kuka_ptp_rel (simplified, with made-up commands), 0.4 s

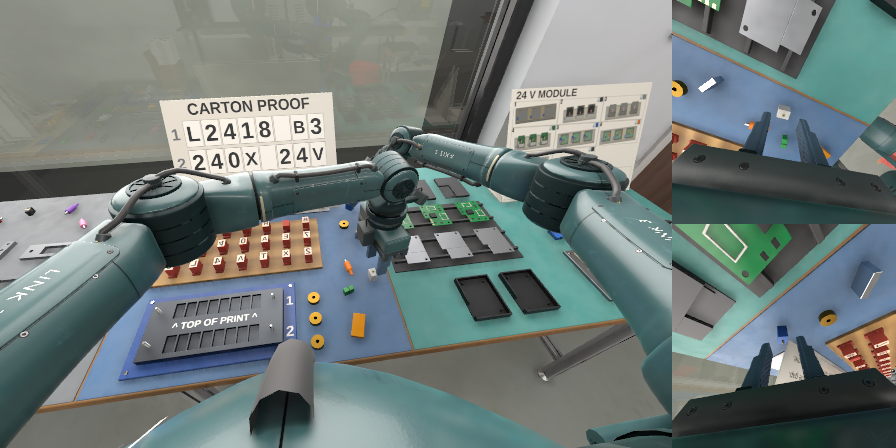R joints 78 26 -91 52 -75 55 -43, 654 -144 850, 24 44 -87, -88 48 0, 35. L joints 81 -12 -93 64 83 -86 -1, 428 -142 862, 0 1 -100, -98 -20 0, 37. Torso joints 372. Base. Head -8 45. Camera 109 -12 1303, 70 -10 -71, -14 -99 0

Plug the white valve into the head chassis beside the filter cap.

R: PTP_REL {A1 -2.43, A2 -4.56, A3 0.51, A4 -6.86, A5 0.46, A6 -1.29, A7 -2.79}
